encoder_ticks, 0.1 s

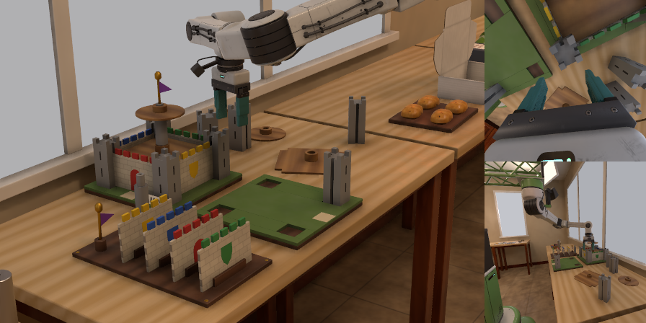R joints -62 73 97 94 -73 -85 72, 785 90 165, -1 0 -100, 96 -27 -1, 74. Torso joints 560. Base. Camera -371 1609 771, 56 -75 -35, -81 -59 -2
1345,2882,3147,3114,1217,1078,2869,74,560,0,0,2048

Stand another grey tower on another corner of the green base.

1388,2890,3142,3078,1210,1089,2890,74,559,0,0,2048
